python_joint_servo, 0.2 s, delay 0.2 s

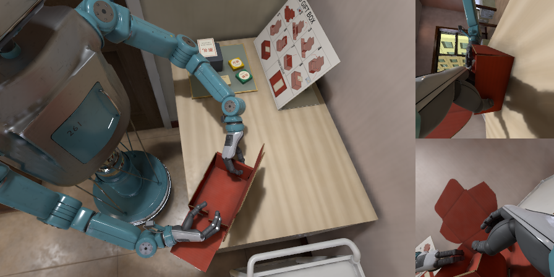R joints 17 2 -8 66 122 -40 -37, 544 -46 900, 20 98 2, 97 -20 16, 35, tips 19 23 125, 21 73 125, 4 73 125. L joints 43 36 -50 77 98 -39 -109, 578 147 865, 65 -21 -73, 17 98 -13, 16, tips 15 -34 124, 21 -68 125, 4 -64 126. Torso joints 345. Base. Camera 596 -183 1704, -19 41 -89, 91 42 1
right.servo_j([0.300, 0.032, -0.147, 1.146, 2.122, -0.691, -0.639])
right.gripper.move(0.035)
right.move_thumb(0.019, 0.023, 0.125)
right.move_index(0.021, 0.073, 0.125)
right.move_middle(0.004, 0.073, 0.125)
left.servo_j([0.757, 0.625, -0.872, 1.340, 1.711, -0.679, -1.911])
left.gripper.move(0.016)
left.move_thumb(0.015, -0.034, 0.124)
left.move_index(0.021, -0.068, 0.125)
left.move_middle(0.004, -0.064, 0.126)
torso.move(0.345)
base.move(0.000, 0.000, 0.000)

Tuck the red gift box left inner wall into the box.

right.servo_j([0.283, 0.050, -0.167, 1.215, 2.100, -0.654, -0.584])
right.gripper.move(0.038)
right.move_thumb(0.015, 0.020, 0.125)
right.move_index(0.021, 0.072, 0.125)
left.servo_j([0.758, 0.625, -0.873, 1.343, 1.709, -0.679, -1.907])
left.gripper.move(0.000)
left.move_thumb(0.017, -0.051, 0.118)
left.move_index(0.021, -0.055, 0.122)
left.move_middle(0.004, -0.056, 0.122)
